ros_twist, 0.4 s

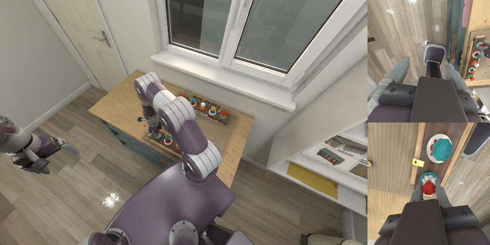R 447 -218 86, 0 0 -100, -70 72 0, 34. L 415 177 412, 0 0 -100, 0 -100 0, 94. Base. Head -43 57. Camera -6 -48 915, 40 -37 -84, -68 -73 0

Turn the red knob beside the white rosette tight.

right_twist: {linear: {x: 0.000, y: 0.000, z: 0.000}, angular: {x: 0.00, y: 0.00, z: -0.01}}
right_gripper: {position: 0.046}
left_twist: {linear: {x: 0.000, y: 0.000, z: 0.000}, angular: {x: 0.00, y: 0.00, z: 0.00}}
left_gripper: {position: 0.094}
cmd_vel: {linear: {x: 0.000, y: 0.000}, angular: {z: 0.000}}
head: {pan: 0.00, tilt: 0.00}
